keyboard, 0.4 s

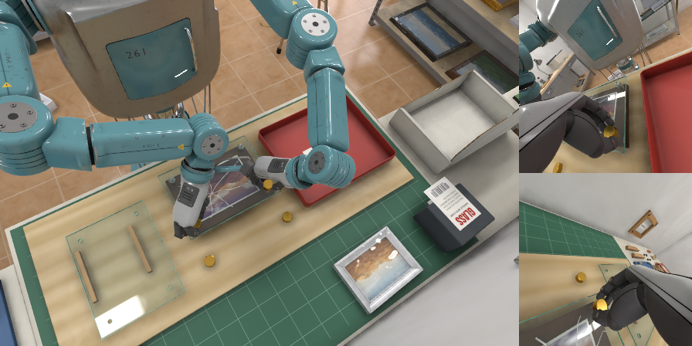R -97 703 225, 0 100 0, -44 0 -90, 16, tips 15 31 124, 24 61 126, 6 63 125. L 66 704 324, 0 100 0, 93 0 -37, 17, tips 15 -31 124, 24 -63 125, 6 -63 125. Base. Camera 768, 6 89 45, 100 -6 0

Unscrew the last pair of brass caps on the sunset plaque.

R> a1 s1 q32 x15 thumb 0 -3 1 index 0 1 0 middle 0 1 0 L> q31 x15
